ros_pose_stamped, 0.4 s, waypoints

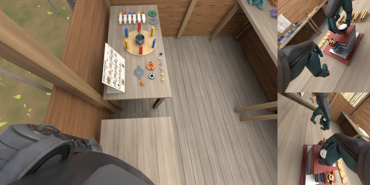R -316 -290 156, 1 1 -100, 100 1 1, 31, tips 14 22 124, 24 67 125, 6 68 125, -10 42 56. L -175 -206 146, 0 1 -100, 2 100 1, 18, tips 17 -24 107, 17 -70 108, 6 -43 74, -10 -40 66. Base. Camera 208 24 997, 30 15 -94, 44 -90 0
right_pose: {position: {x: -0.3161, y: -0.2899, z: 0.1560}, orientation: {x: -0.704, y: -0.710, z: -0.006, w: 0.001}}
right_gripper: {position: 0.0305}
right_thumb: {thumb_x: 0.0144, thumb_y: 0.0218, thumb_z: 0.1243}
right_index: {index_x: 0.0244, index_y: 0.0671, index_z: 0.1253}
right_middle: {middle_x: 0.0056, middle_y: 0.0676, middle_z: 0.1252}
right_ring: {ring_x: -0.0100, ring_y: 0.0421, ring_z: 0.0563}
left_pose: {position: {x: -0.1750, y: -0.2060, z: 0.1459}, orientation: {x: 0.009, y: 1.000, z: 0.003, w: 0.001}}
left_gripper: {position: 0.0180}
left_thumb: {thumb_x: 0.0174, thumb_y: -0.0238, thumb_z: 0.1066}
left_index: {index_x: 0.0172, index_y: -0.0701, index_z: 0.1079}
left_middle: {middle_x: 0.0060, middle_y: -0.0434, middle_z: 0.0741}
left_ring: {ring_x: -0.0098, ring_y: -0.0403, ring_z: 0.0657}
base: {forward: 0.0000, left: 0.0000, turn_left: 0.000}

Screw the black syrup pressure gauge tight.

right_pose: {position: {x: -0.3175, y: -0.2899, z: 0.1559}, orientation: {x: -0.936, y: -0.352, z: -0.004, w: -0.001}}
right_gripper: {position: 0.0161}
right_thumb: {thumb_x: 0.0165, thumb_y: 0.0395, thumb_z: 0.1203}
right_index: {index_x: 0.0230, index_y: 0.0588, index_z: 0.1234}
right_middle: {middle_x: 0.0055, middle_y: 0.0583, middle_z: 0.1220}
right_ring: {ring_x: -0.0099, ring_y: 0.0417, ring_z: 0.0564}
left_pose: {position: {x: -0.1752, y: -0.2061, z: 0.1459}, orientation: {x: 0.009, y: 1.000, z: 0.003, w: 0.001}}
left_gripper: {position: 0.0179}
left_thumb: {thumb_x: 0.0180, thumb_y: -0.0240, thumb_z: 0.1074}
left_index: {index_x: 0.0172, index_y: -0.0701, index_z: 0.1078}
left_middle: {middle_x: 0.0061, middle_y: -0.0434, middle_z: 0.0736}
left_ring: {ring_x: -0.0098, ring_y: -0.0401, ring_z: 0.0656}
base: {forward: 0.0000, left: 0.0001, turn_left: 0.000}
